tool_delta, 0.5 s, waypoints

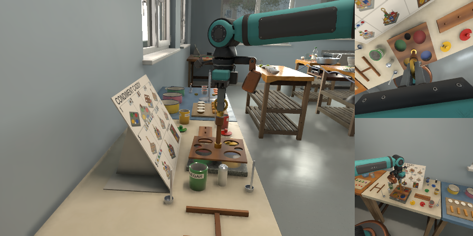R 143 210 774, 0 100 0, 33 0 94, 7. Camera 408, 0 31 95, 100 -1 0

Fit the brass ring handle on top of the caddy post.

R500499500500500477546
